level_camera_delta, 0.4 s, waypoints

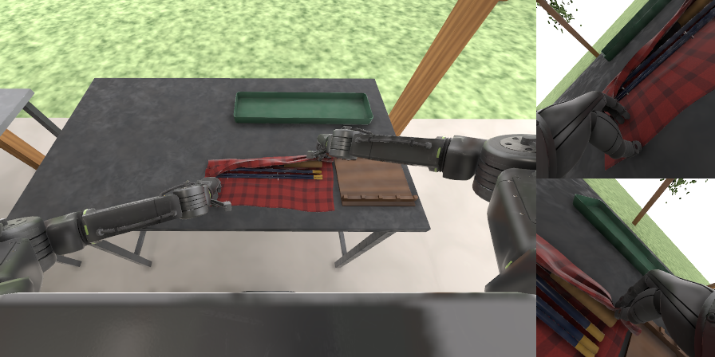R 171 609 452, 0 100 1, -4 -1 100, 0, tips 12 30 106, 19 41 105, 3 41 106, -11 38 103, -23 40 92. L -164 651 321, 0 100 0, 0 0 -100, 38, tips 12 -14 104, 18 -65 105, 3 -65 105, -11 -64 103, -23 -67 92. Base. Head 0 59. Camera 664, 0 86 51, 100 0 0

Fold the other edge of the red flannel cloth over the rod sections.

R510516462500501500500t502517494i498492497m501495498r500500500l501501500 L500502500499500500501t501500500i500500500m500500500r500500500l500500500 B500500500
